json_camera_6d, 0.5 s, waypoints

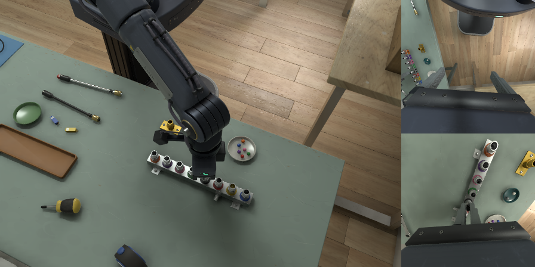R 4 87 805, -2 51 86, -2 -86 51, 9. L 88 -411 806, -2 52 86, 56 -70 44, 110. Camera 808, 2 -52 -85
{"right": {"position": [0.004, 0.087, 0.805], "rotation": [-1.000, 0.007, -0.025, -0.019, -0.858, 0.513], "gripper": 0.009}, "left": {"position": [0.088, -0.411, 0.806], "rotation": [-0.826, -0.489, 0.280, 0.563, -0.702, 0.436], "gripper": 0.110}}

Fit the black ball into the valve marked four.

{"right": {"position": [0.004, 0.093, 0.816], "rotation": [-1.000, 0.000, -0.021, -0.010, -0.859, 0.511], "gripper": 0.019}, "left": {"position": [0.088, -0.411, 0.806], "rotation": [-0.826, -0.489, 0.281, 0.563, -0.701, 0.437], "gripper": 0.110}}
